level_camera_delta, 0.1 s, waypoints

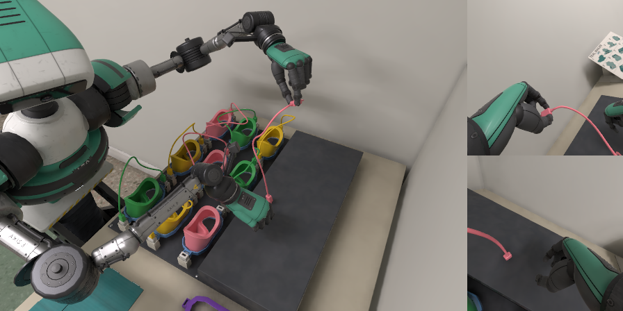R 67 696 520, 14 95 27, 89 -1 -45, 17, tips 15 25 125, 15 69 125, 6 43 74, -10 40 66, -21 39 60. L 141 407 639, 24 87 -43, -43 49 76, 3, tips 15 -34 124, 16 -60 126, 6 -45 63, -10 -43 56, -22 -42 51. Base. Camera 740, 0 67 74, 100 0 0

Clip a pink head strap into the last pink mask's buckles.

R517509540504511482499t500500500i500500500m500501499r500500500l500500500 L501500501500500500497t503488496i501512496m500501501r500501500l500500500 B501500500
